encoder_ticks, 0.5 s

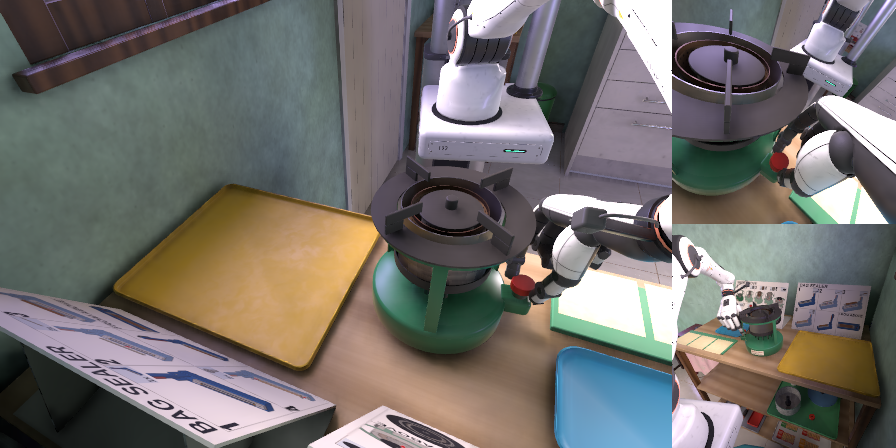R joints -13 52 63 -55 131 144, 611 55 90, 2 -24 -97, -99 -10 0, 5, tips 7 49 176, 33 88 178, 9 62 100, -14 58 89, -30 57 80. Torso joints 515. Base. Camera 1012 -121 527, -73 -19 -65, -19 98 -6
1905,2637,2762,1421,3542,3689,5,7,49,176,33,88,178,9,62,100,-14,58,89,-30,57,80,515,0,0,2048

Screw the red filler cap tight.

1904,2637,2761,1424,3542,3691,15,10,42,176,34,93,178,9,62,100,-14,58,88,-30,57,80,515,0,0,2048
